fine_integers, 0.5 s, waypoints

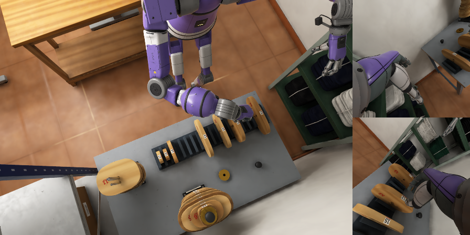R 484 66 177, 26 3 -97, -11 99 0, 25, tips 15 27 124, 24 67 125, 6 67 125, -10 41 66. L 366 428 323, 0 0 -100, -100 0 0, 96, tips 15 12 123, 21 -106 124, 4 -106 125, -13 -107 122. Base. Camera 630 -283 1187, -23 6 -97, 28 96 0
48405,6579,17733,-1654,28776,153,2523,1494,2690,12406,2361,6700,12501,627,6727,12505,-1014,4056,6626,36572,42793,32278,22204,-22218,16,9600,1505,1203,12307,2108,-10568,12423,399,-10623,12529,-1252,-10689,12155,0,0,0

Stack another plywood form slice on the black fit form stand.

48995,6694,13458,-1811,28685,130,1514,1494,3190,12406,2362,6209,12503,627,6124,12508,-1016,4054,6561,36563,42781,32319,22216,-22214,-18,9600,1505,1203,12307,2108,-10567,12423,399,-10620,12530,-1253,-10690,12154,6,-34,-1
